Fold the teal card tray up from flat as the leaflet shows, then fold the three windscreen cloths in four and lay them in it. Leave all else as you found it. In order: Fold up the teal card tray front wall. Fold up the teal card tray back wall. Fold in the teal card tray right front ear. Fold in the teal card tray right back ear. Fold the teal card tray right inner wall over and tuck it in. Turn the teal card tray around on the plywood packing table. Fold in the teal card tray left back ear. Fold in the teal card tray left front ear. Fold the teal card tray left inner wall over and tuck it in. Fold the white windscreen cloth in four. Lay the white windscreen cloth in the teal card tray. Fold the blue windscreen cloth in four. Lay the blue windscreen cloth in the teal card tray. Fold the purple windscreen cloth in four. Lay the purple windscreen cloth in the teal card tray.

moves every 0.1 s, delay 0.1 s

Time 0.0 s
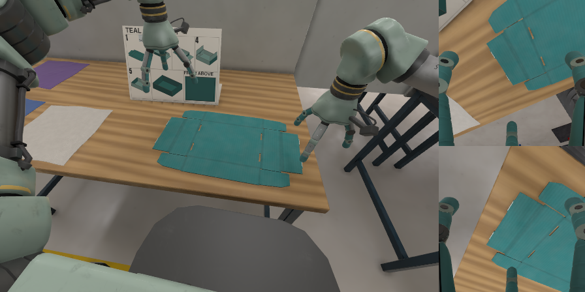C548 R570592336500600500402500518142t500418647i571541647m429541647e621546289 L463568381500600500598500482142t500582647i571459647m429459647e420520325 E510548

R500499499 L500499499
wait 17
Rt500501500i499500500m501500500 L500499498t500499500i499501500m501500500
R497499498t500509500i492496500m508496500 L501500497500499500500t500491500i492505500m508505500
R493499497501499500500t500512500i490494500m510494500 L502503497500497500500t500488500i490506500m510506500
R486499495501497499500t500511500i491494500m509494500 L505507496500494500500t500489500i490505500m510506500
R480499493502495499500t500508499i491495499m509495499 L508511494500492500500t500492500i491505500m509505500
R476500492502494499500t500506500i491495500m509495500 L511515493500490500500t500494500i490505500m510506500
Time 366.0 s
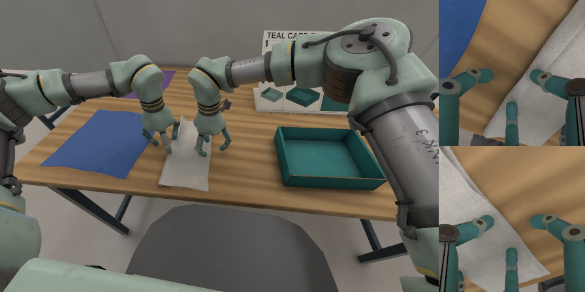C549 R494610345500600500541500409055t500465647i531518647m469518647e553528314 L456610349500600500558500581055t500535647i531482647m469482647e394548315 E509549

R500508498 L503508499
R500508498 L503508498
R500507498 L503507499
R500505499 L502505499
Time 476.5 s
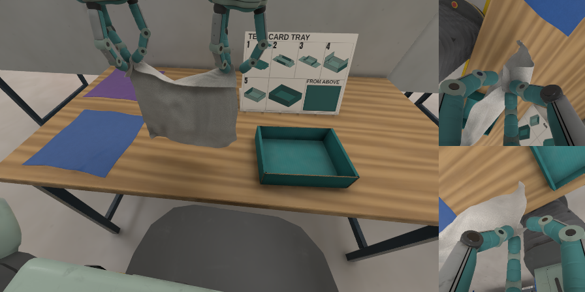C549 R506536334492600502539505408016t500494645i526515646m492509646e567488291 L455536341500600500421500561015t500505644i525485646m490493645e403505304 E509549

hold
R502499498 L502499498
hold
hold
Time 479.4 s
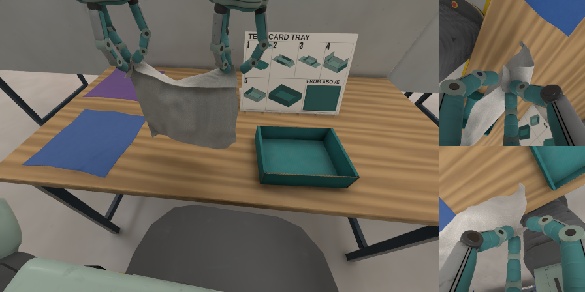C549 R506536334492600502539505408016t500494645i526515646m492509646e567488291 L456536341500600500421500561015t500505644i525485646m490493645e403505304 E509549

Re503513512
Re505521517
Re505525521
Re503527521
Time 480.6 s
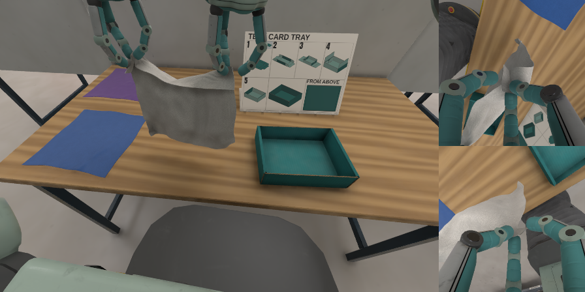C549 R505536331492600502528504404016t500494645i526515646m492509646e569501301 L456534345499600502430498571015t500505644i525485646m490493645e405503304 E509549

R489502484499517499500 L502493520504522501500
R488502484499518499500 L502494520504522501500
R488503485498518500500 L503494519505523501500
R488503486498518500500e491508506 L503495518505523501500
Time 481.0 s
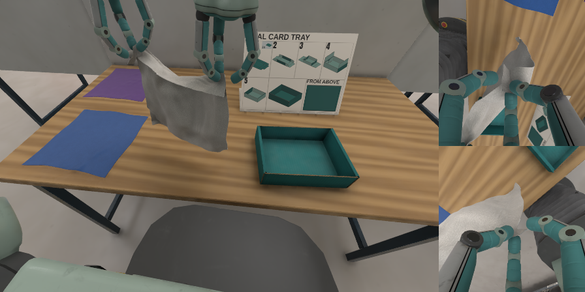C549 R501537327493600502511503401016t500494645i526515646m492509646e567501302 L456533352500600506448494585015t500505644i525485646m490493645e408501305 E509549

R488503486498518500500 L503496518505523502500
R487503487499518500500 L503496517505523502500
R486503488499518500500 L503497516504523501500
R486503489499518500500 L503498516504523501500
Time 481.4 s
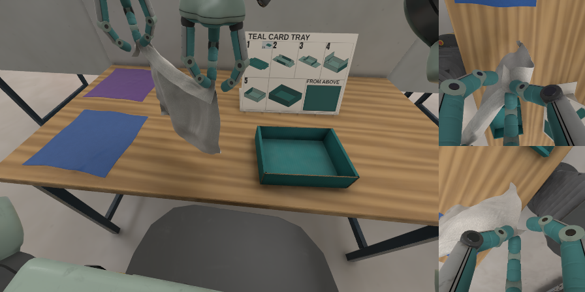C549 R497538324494600502492501400016t500494645i526515646m492509646e564503303 L457532358500599511470489595015t500505644i525485646m490493645e410500306 E509549

R485504490499518499500 L503499515504523502500
R485504490499518499500 L504499515504523503500
R485504492499518500500 L505500515504523503500
R485504492499518500500 L507500515504522503500
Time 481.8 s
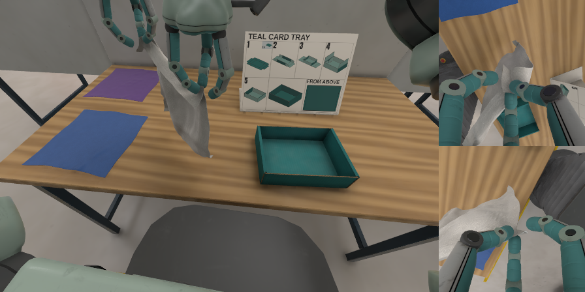C549 R492540321495600502473500404016t500494645i526515646m493509646e560504304 L458532363501599514493486599015t500505644i525485646m490493645e412500307 E509549

R484504494499518500500 L508502515504522504500
R482504495499518499500 L510503515504522504500
R480504496499518499500 L511505515504523504500
R477504496499518499500 L512506514504523504500
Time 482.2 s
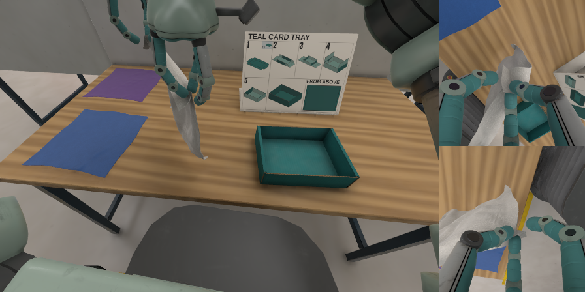C549 R487541320496600501456499410016t500494645i526515646m493509646e554505305 L460533368501598518517482597015t500505644i525485646m490493645e415500308 E509549

R475504497499518500500 L513507512504523504500
R473504497500518500500 L514507510504523504500
R471504498500518500500 L515507508504523504500
R470504497500518499500 L515508506503522504500
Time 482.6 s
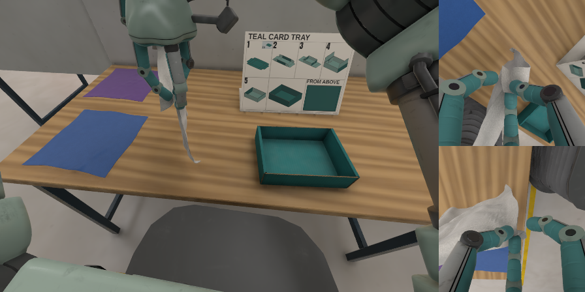C549 R479543319497600501440499420016t500494645i526515646m493509646e546506304 L464536372502598521540480589015t500505644i525485646m490493645e417502310 E509549

R470504498500518499500 L515508504503521504500
R471505498500518499500 L515509501502519503500
R472506499500518499500 L516510499501513502500
R474506499500518500500 L519513497
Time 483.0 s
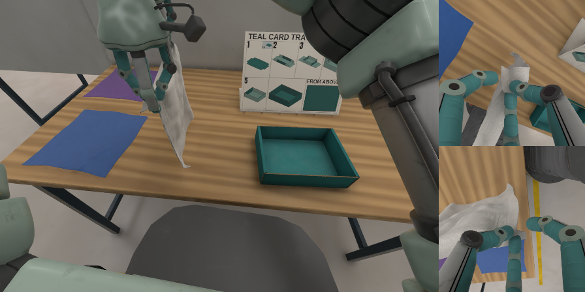C549 R470545319498600501426500433016t500494645i526515646m493509646e536507303 L468539373503597523558480579015t500505644i525485646m491493645e419503312 E509549

R476507499500518500500e471510497 L522515496498503501500
R480507499500517500500e474510498 L525517496
R486506499500513500500 L527518496497500500500
L525518495497500500500
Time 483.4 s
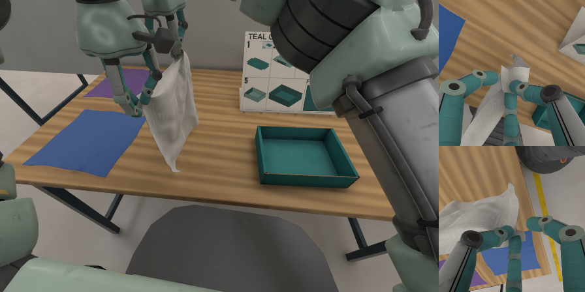C549 R463547319499600501415500447016t500494645i526515646m493509646e529509302 L475544372502598521561482577015t500505644i525485646m491493645e422505315 E509549

R497500499500504500500 L519513496
hold
L505502498
hold
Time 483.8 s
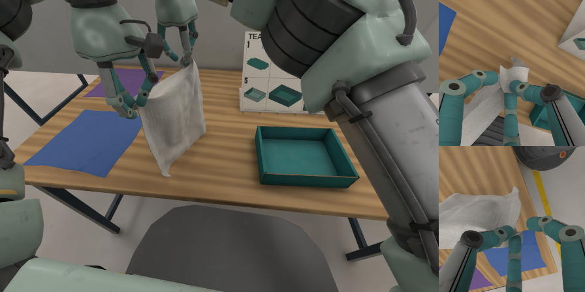C549 R462548319499600501413500450016t500494645i526515646m493509646e527510301 L479548372502598519561483578015t500505644i525485646m491492645e425507317 E509549

hold
R501499498
hold
hold
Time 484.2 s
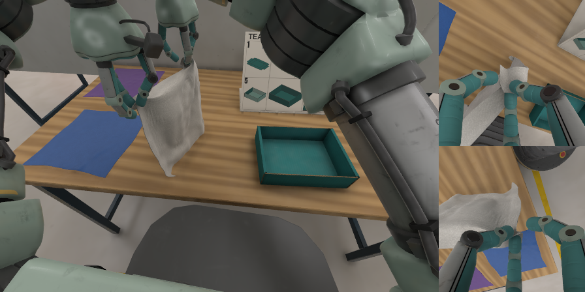C549 R462548319499600501413500450016t500494645i526515646m493509646e527510301 L479548372503598519561483578015t500505644i525485646m491492645e425507317 E509549

hold
hold
hold
hold
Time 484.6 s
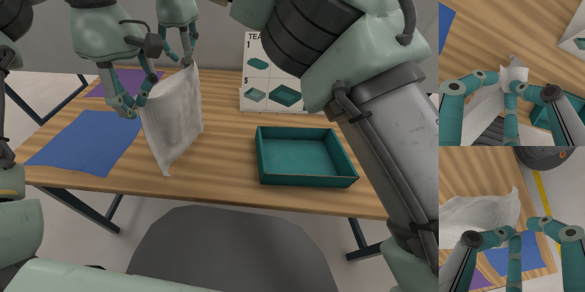C549 R462548319499600501413500450016t500494645i526515646m493509646e527510301 L479548372503598519561483578015t500505644i525485646m491492645e425507317 E509549

hold
hold
hold
hold
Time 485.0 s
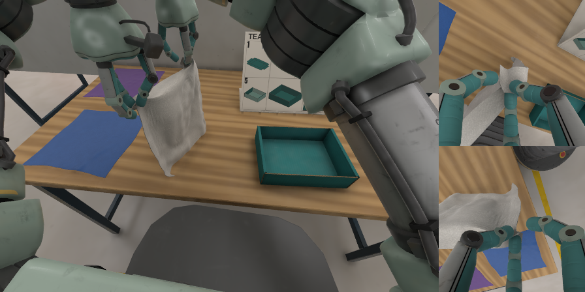C549 R462548319499600501413500450016t500494645i526515646m493509646e527510301 L479548372503598519561483578015t500505644i525485646m491492645e425507317 E509549

hold
hold
hold
hold
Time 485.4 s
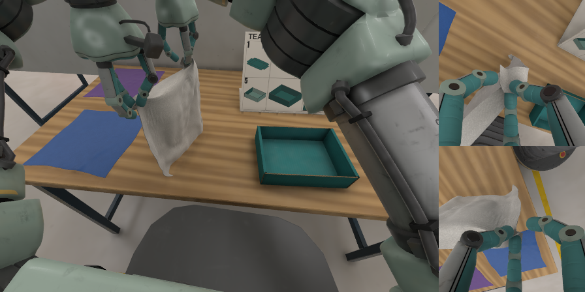C549 R462548319499600501413500450016t500494645i526515646m493509646e527510301 L479548372503598519561483578015t500505644i525485646m491492645e425507317 E509549

hold
hold
hold
hold
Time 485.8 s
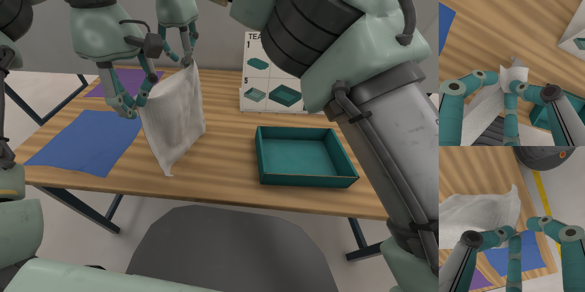C549 R462548319499600501413500450016t500494645i526515646m493509646e527510301 L479548372503598519561483578015t500505644i525485646m491492645e425507317 E509549

hold
hold
hold
hold
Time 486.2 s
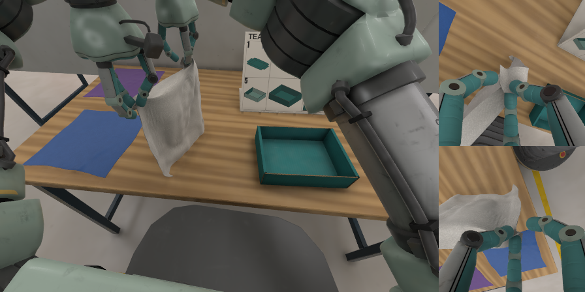C549 R462548319499600501413500450016t500494645i526515646m493509646e527510301 L479548372503598519561483578015t500505644i525485646m491492645e425507317 E509549

hold
hold
hold
hold
hold
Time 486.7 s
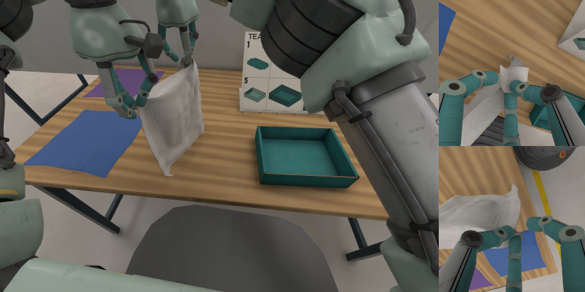C549 R462548319499600501413500450016t500494645i526515646m493509646e527510301 L479548372503598519561483578015t500505644i525485646m491492645e425507317 E509549

hold
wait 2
R502499498 L499496498
R503499498 L498492499
R504500498 L494486499
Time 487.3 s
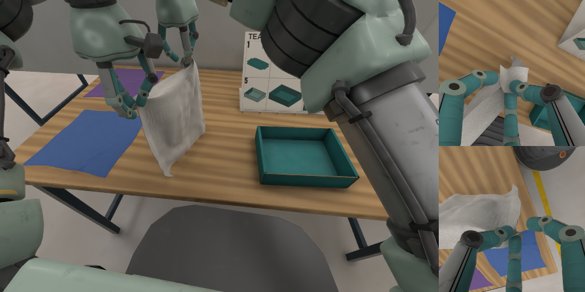C549 R462548319499600501413500450016t500494645i526515646m493509646e528510301 L479548372503598519561483578015t500505644i525485646m491492645e425507317 E509549

R505500498 L492481500
R506500498 L490477500
R507500498 L489476500
R506500498 L490479499
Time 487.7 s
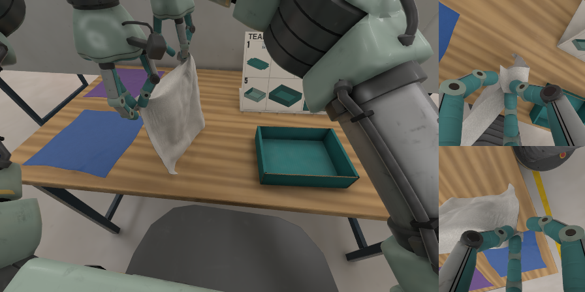C549 R463548319499600501413500450016t500494645i526515646m493509646e529510302 L476543372503598519561483578015t500505644i525485646m491492645e425504315 E509549

R505500498 L493484499
L496489499
hold
hold
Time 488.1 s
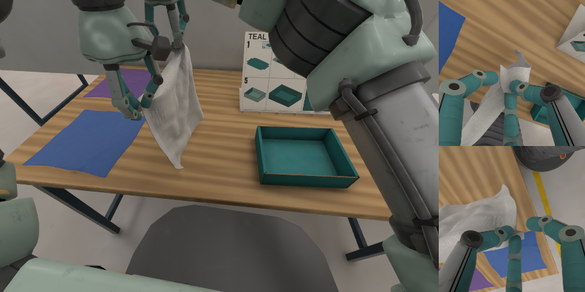C549 R464548319499600501413500450016t500494645i526515646m493509646e530510303 L474538372503598519560483578015t500505644i525485646m491492645e425501313 E509549

hold
hold
hold
B500504500
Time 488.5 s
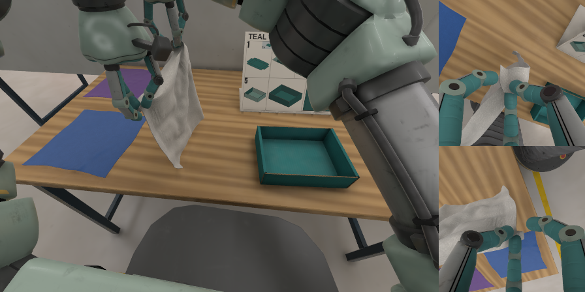C549 R465548319499600501413500450016t500494645i526515646m493509646e530510303 L474538372503598519561483578015t500505644i525485646m491492645e425501313 E509549

B500515500
R500499499 B500530501
B500543501
B500548501
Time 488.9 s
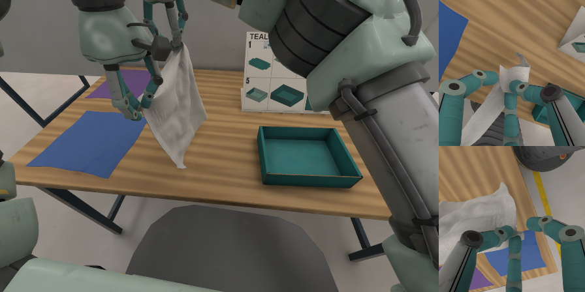C549 R460548319498600501413499450016t500494645i526515646m493509646e521511304 L469537373502598519561484578015t500505644i525485646m491492645e416501314 E509549

B500544501
B500531501
B500515500
R512497497500500501500
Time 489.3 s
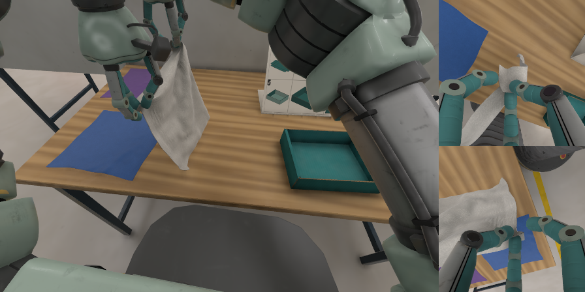C549 R460547320500600501413501450016t500494645i526515646m493509646e528509304 L468536374504598519560483578015t500505644i525485646m491492645e423499314 E509549

hold
hold
hold
R493500499
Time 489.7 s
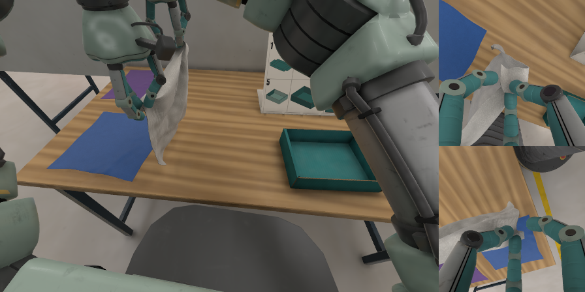C549 R462546320499600501413500450016t500494645i526515646m493509646e526509304 L471536373502598519561483578015t500505644i525485646m491492645e421499314 E509549

hold
hold
hold
hold
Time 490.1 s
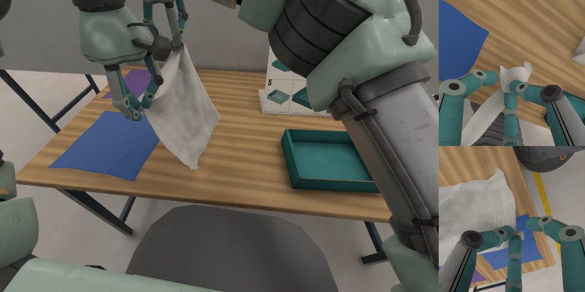C549 R466553324500600501414500450016t500494645i526515646m493509646e532515308 L475542377503598519560483578015t500505644i525485646m491492645e427506318 E509549

hold
hold
hold
hold
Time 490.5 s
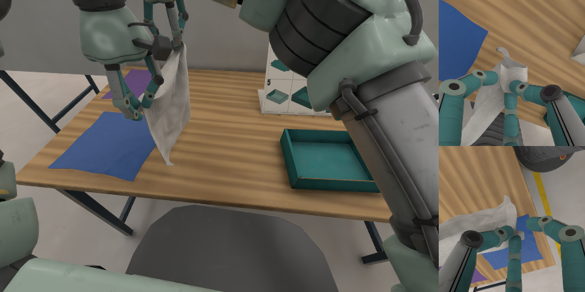C549 R462546320500600501413500450016t500494645i526515646m493509646e527509304 L470536373503598519560483578015t500505644i525485646m491492645e422500314 E509549

hold
hold
R503501498500501500500 L502501498
R505504498500502500500 L504503498
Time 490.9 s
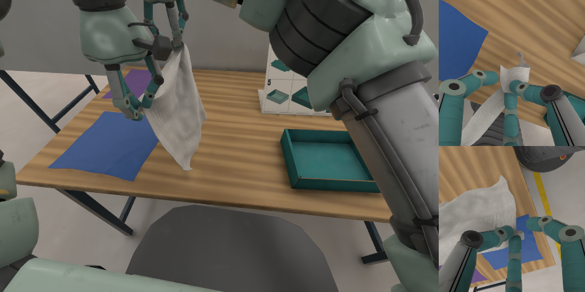C549 R462546320500600501413500450016t500494645i526515646m493509646e527509304 L471536373503598519560483578015t500505644i525485646m491492645e422500314 E509549

R510509497500505500500 L507508498
R515513497500507500500 L511512497501500500500
R520516497499509500500 L515515497
R523517496499509500500 L518515496
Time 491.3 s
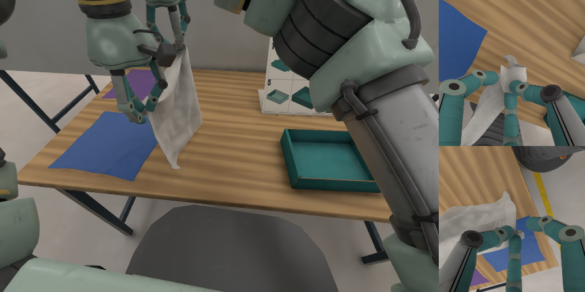C549 R465549320500600501411500454016t500494645i526515646m493509646e532512307 L473539373503598520561483578015t500505644i525485646m491492645e422501316 E509549

R524516495499507500500 L520515496
R525515495499505500500 L522514495
R527513495 L524512495499500500500
R528511495 L526510495
